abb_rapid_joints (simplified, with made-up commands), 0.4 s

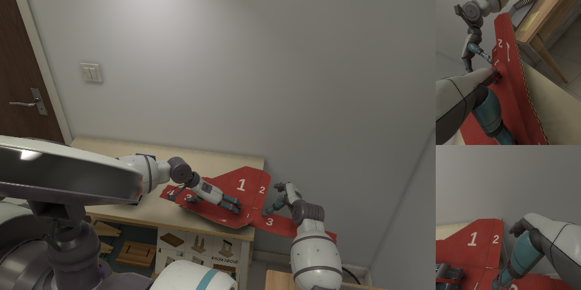R joints 37 30 -24 84 53 -40 29, 809 -182 869, 18 63 -75, 98 -12 13, 119, tips 24 -12 152, 30 130 154, 6 130 154. L joints 68 34 -77 83 80 -41 -54, 737 40 817, 30 1 -95, -6 100 -1, 119, tips 21 45 130, 30 -162 129, 5 -156 133. Torso joints 542. Base. Camera -171 -314 1913, 74 27 -62, 34 -94 0
T_ROB_R: MoveAbsJ [37.1,29.8,-23.6,84.4,52.9,-40.2,29.0], v10, fine, tool0;
T_ROB_R: g_MoveTo 119.0;
T_ROB_R: Set_thumb [24.1,-11.6,152.3];
T_ROB_R: Set_index [29.9,129.7,153.6];
T_ROB_R: Set_middle [5.8,130.4,154.5];
T_ROB_L: MoveAbsJ [68.5,34.3,-76.9,82.8,80.4,-41.5,-54.1], v10, fine, tool0;
T_ROB_L: g_MoveTo 119.0;
T_ROB_L: Set_thumb [20.9,44.9,129.6];
T_ROB_L: Set_index [29.9,-162.0,128.9];
T_ROB_L: Set_middle [5.1,-156.5,132.9];
Set_torso [542.1];
Set_base [0.0,0.0,0.0];

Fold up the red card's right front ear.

T_ROB_R: MoveAbsJ [48.6,27.7,-26.4,64.3,82.8,-49.8,-0.7], v300, fine, tool0;
T_ROB_R: Set_thumb [22.0,-14.1,151.5];
T_ROB_R: Set_index [30.0,129.5,153.6];
T_ROB_R: Set_middle [5.7,130.2,154.5];
T_ROB_L: MoveAbsJ [68.6,33.6,-77.7,81.6,79.5,-42.0,-54.3], v40, fine, tool0;
T_ROB_L: Set_thumb [22.7,38.9,134.5];
T_ROB_L: Set_index [32.9,-154.0,134.9];
T_ROB_L: Set_middle [9.2,-155.4,133.9];
Set_torso [540.6];
Set_base [-0.1,-0.1,0.0];
